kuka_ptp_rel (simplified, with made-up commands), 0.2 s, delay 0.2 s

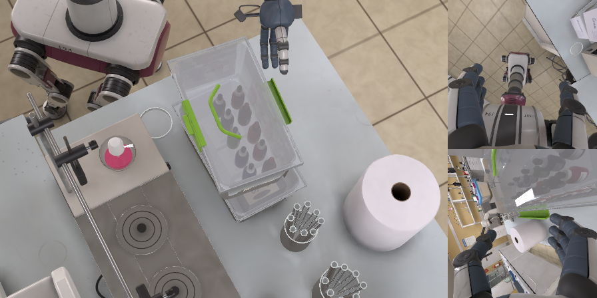R joints 130 -10 -5 70 -55 -55 -75, 694 -361 340, 32 -75 -57, -22 53 -82, 93, tips 0 -56 145, 23 54 147, 0 55 147, -23 54 147. L joints 140 7 83 79 139 99 -17, 387 -39 514, 0 0 -100, 0 -100 0, 126, tips 0 76 145, 23 -74 147, 0 -74 147, -23 -74 147. Torso joints 332. Camera 715 -1157 1774, -5 36 -93, 96 28 5

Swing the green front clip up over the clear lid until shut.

R: PTP_REL {A1 -2.34, A2 0.07, A3 -0.56, A4 -1.44, A5 0.00, A6 0.15, A7 0.91}
L: PTP_REL {A1 -0.08, A2 -0.15, A3 -0.04, A4 -0.24, A5 -0.04, A6 0.05, A7 -0.09}
